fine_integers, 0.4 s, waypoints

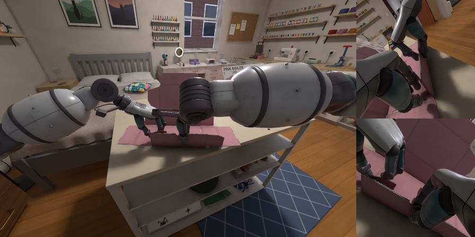R 669 -14 847, 0 1 -100, 100 -1 0, 0, tips 21 46 153, 30 62 155, 6 63 153. L 702 116 842, 3 -18 -98, -16 97 -18, 12, tips 22 -42 154, 30 -74 154, 6 -75 154. Base. Head 1 32. Camera 286 1 1184, 85 2 -53, 2 -100 0
66936,-1443,84675,-22339,-22037,-97,0,2131,4602,15272,3014,6247,15459,623,6349,15287,70196,11577,84213,-2580,31074,-2788,1227,2178,-4158,15353,2959,-7373,15445,582,-7478,15437,0,0,0,196,5582

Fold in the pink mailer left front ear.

66941,-1366,83481,-22305,-22049,47,0,2566,8100,13676,2794,3867,14263,677,5430,14816,69215,10047,84109,-2584,31040,-2728,1264,2170,-4113,15367,2962,-7433,15420,576,-7457,15497,8,-10,1,211,5587
